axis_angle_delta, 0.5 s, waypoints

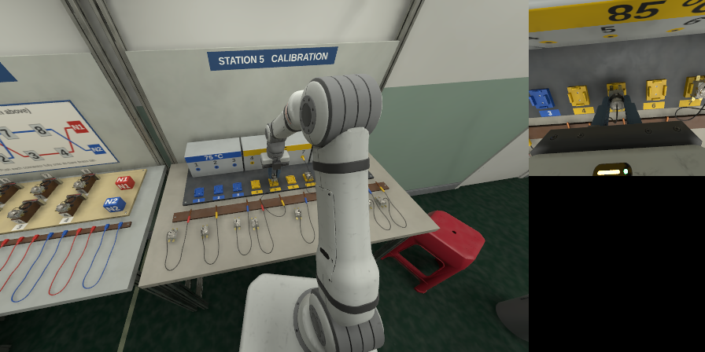R 558 164 64, 0 0 -100, 27 -96 0, 25. Base. Head 5 46. Camera 3 157 637, 69 6 -72, 9 -100 0

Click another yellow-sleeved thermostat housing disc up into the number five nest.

position: 0.0 0.0 -2.6; gripper: 1.4
base: 0.0 0.0 0.0
